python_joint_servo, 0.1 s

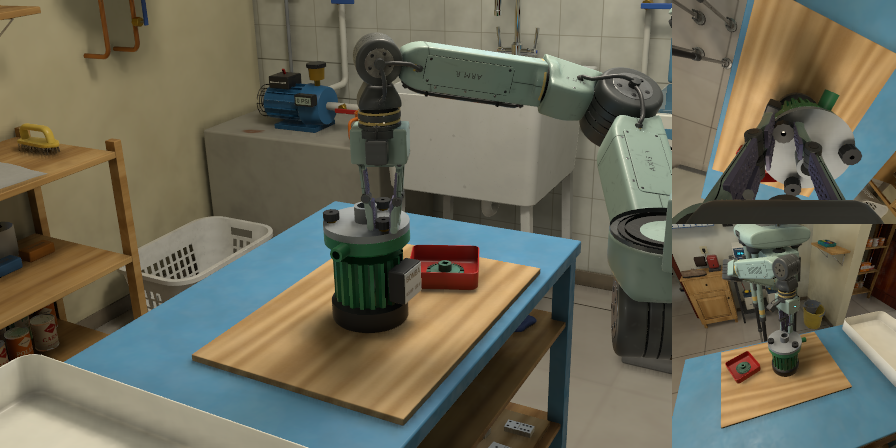R joints 78 115 -72 99 -62 102 103, 650 -170 207, 0 0 -100, 97 26 0, 23. Torso joints 582. Base. Camera 170 943 676, 42 -83 -37, -90 -43 -6
arm.servo_j([1.354, 2.004, -1.263, 1.724, -1.084, 1.779, 1.801])
arm.gripper.move(0.023)
torso.move(0.582)
base.move(0.000, 0.000, 0.000)

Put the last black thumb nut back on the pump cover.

arm.servo_j([1.357, 2.008, -1.269, 1.726, -1.082, 1.771, 2.308])
arm.gripper.move(0.018)
